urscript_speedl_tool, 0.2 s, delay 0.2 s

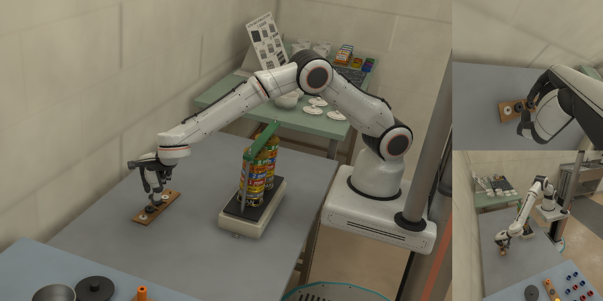R -155 860 1337, 1 100 6, -41 -5 91, 12, tips 24 42 154, 24 90 157, 9 61 105, -14 57 94, -31 55 85. Base. Camera 1688, 4 45 89, 100 -9 0

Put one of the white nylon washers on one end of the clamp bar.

speedl(in_tool([0.014, 0.003, 0.104, -0.01, 0.03, -0.31]), a=5)
rq_move(232)
set_thumb([0.000, 0.000, 0.000])
set_index([0.000, 0.000, 0.000])
set_middle([0.000, 0.000, 0.000])
set_ring([0.000, 0.000, 0.000])
set_little([0.000, 0.000, 0.000])
set_base([0.000, 0.000, 0.00])
